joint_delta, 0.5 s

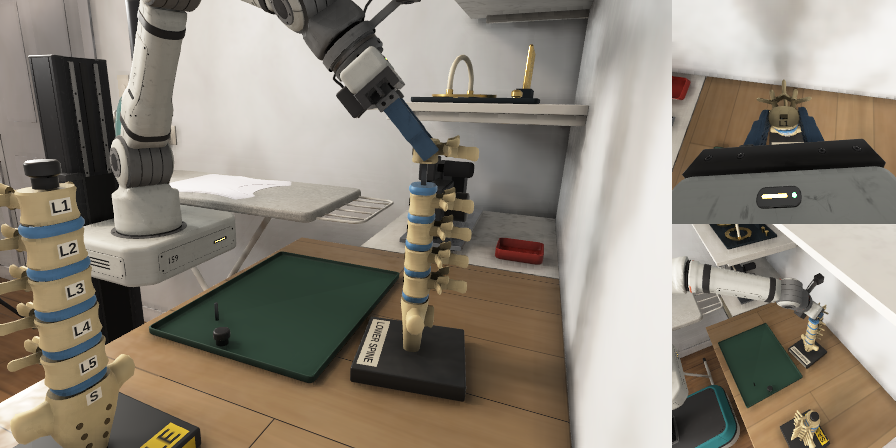R joints 22 28 79 34 42 125, 749 -182 1112, 64 15 -76, 23 -97 0, 41. Torso joints 455. Camera 875 -694 1163, -41 87 -28, 90 43 1

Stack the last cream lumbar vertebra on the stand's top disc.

R500502507506492492497
